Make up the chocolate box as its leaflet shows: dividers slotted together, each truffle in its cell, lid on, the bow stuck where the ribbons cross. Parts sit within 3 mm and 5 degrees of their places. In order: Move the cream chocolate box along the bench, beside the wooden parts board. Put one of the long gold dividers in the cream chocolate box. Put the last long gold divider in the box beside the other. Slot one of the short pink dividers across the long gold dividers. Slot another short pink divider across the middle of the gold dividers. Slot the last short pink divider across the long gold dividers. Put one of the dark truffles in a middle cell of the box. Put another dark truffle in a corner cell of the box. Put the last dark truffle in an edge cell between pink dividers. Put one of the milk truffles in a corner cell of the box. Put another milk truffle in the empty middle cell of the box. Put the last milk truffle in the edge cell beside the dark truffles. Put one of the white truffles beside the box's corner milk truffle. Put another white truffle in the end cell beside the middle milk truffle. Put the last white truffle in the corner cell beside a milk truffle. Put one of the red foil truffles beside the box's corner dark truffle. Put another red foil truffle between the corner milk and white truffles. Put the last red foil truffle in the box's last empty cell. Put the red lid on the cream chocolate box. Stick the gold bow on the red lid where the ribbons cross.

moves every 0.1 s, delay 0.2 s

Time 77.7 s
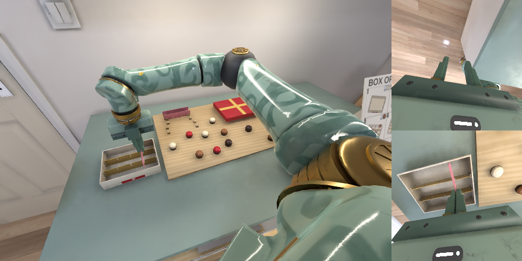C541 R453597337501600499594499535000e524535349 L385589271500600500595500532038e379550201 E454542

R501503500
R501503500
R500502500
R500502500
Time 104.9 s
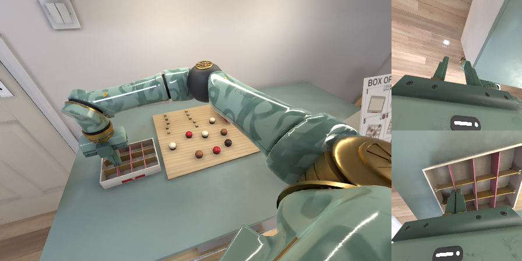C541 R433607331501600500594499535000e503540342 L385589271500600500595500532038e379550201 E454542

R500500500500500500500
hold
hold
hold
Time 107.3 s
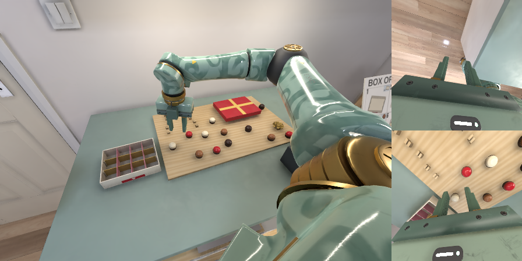C541 R488594362501600507597500477038e559534349 L385589271500600500595500532038e379550201 E454542

R557500534502517499500
R557500534502517498500
R556500533502517498500
R558500533502517498500
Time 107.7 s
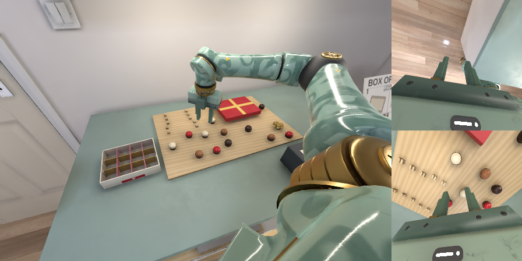C541 R513594376505599509589500454038e577537342 L385589271500600500595500532038e379550201 E454542

R557500533502517498500
R557500533502517498500
R556500533503517498500
R557500533503517498500
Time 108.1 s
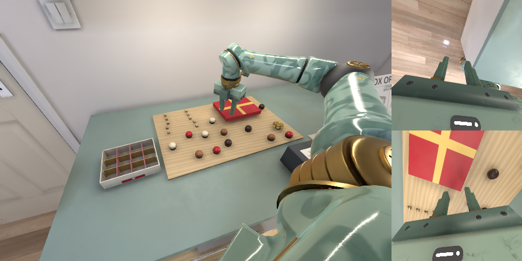C541 R538594390509599510574500432038e587540336 L385589271500600500595500532038e379550201 E454542

R558500533502517498500
R558500533502517497500
R557501533502517497500
R550502529501515498500
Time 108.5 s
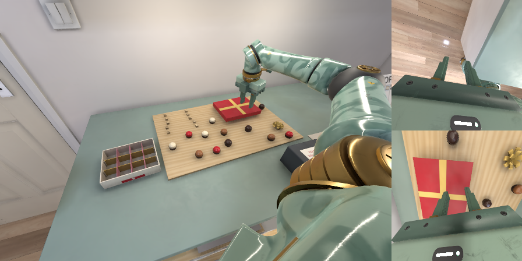C541 R563594404514599509554500416038e589540335 L385589271500600500595500532038e379550201 E454542

R543503525501513498500
R529506517502508498500
R516508509502505498500
R508505504
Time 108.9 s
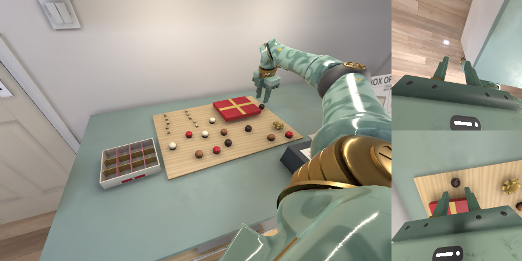C541 R581596414518598507537500407038e583540338 L385589271500600500595500532038e379550201 E454542

hold
hold
R500500500500500500500
hold
hold
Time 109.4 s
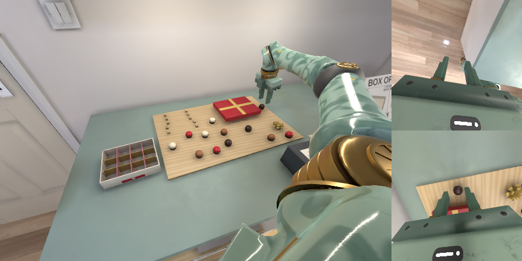C541 R583598415519598508535500406038e582540339 L385589271500600500595500532038e379550201 E454542

hold
R498504499
R496508498
R496509498
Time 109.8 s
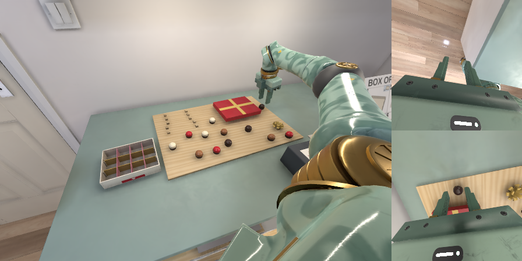C541 R583599415519598508535500406038e582541339 L385589271500600500595500532038e379550201 E454542

R499509499
R500507499
R500503499
R500501500
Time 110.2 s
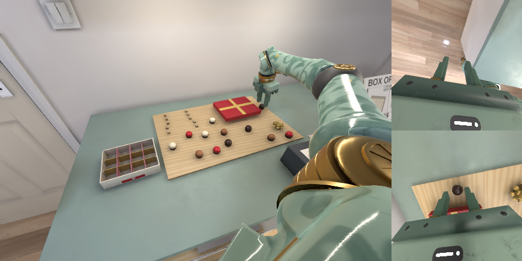C541 R582603415519598507535500406038e582541339 L385589271500600500595500532038e379550201 E454542

R500500500
hold
hold
R501499499500500500484
hold
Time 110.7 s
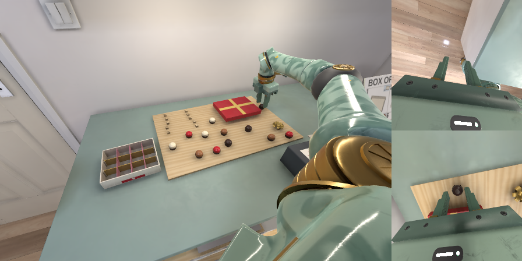C541 R582603415519598507535500406038e582541339 L385589271500600500595500532038e379550201 E454542

hold
hold
R500494500
R500484500
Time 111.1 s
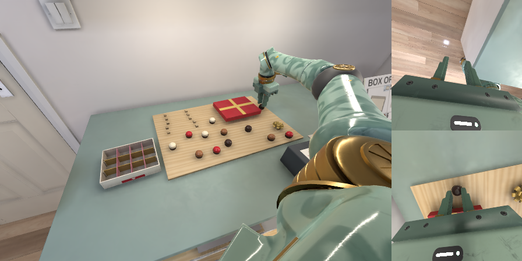C541 R582603415519598507535500406022e582541339 L385589271500600500595500532038e379550201 E454542

R494476495
R482472488
R469475480
R457485472
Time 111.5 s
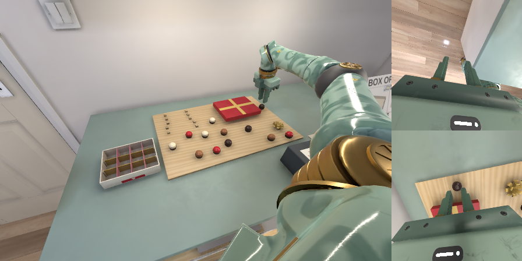C541 R578594413519598508535501406022e584540338 L385589271500600500595500532038e379550201 E454542

R449493467
R447498466
R446499466
R446500466
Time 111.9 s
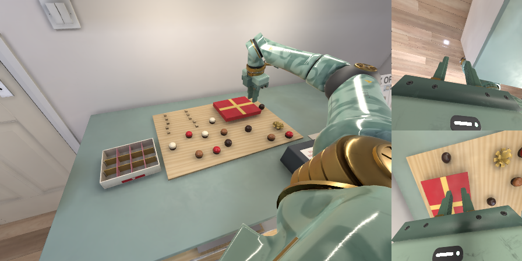C541 R557590400520598509535501406022e587540336 L385589271500600500595500532038e379550201 E454542

R446500466
R446500466
R446500465e476493514
R446500465
